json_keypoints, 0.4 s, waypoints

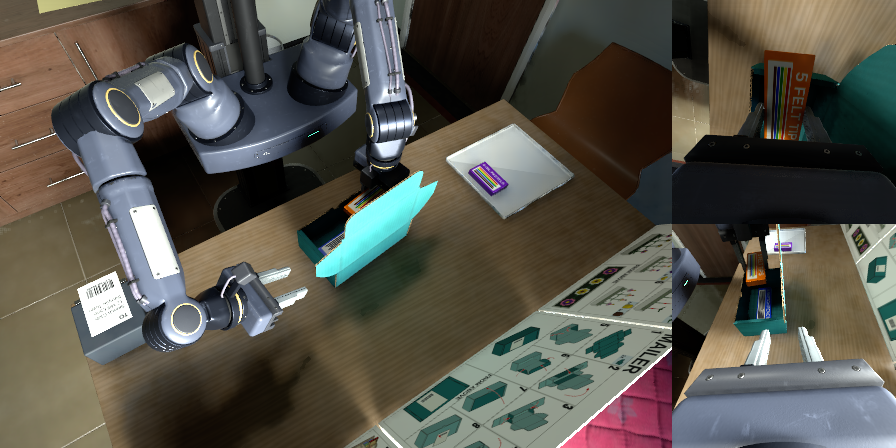R 574 -215 168, -10 83 -54, 99 12 0, 40. L 464 54 114, 0 0 -100, 98 21 0, 53. Base. Camera 865 -319 847, -44 30 -85, 53 85 2
{"right": {"points": [585.7, -314.7, 232.6, 543.9, -218.3, 167.4, 603.7, -211.0, 167.6]}, "left": {"points": [464.9, 53.8, 234.3, 500.2, 61.4, 114.1, 428.6, 46.3, 114.4]}, "base": [0.0, 0.0, 0.000]}

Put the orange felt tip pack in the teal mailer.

{"right": {"points": [585.8, -314.9, 232.4, 543.8, -218.5, 167.1, 603.7, -211.2, 167.3]}, "left": {"points": [477.9, -9.3, 232.8, 510.5, -5.0, 112.8, 445.6, -13.2, 112.7]}}
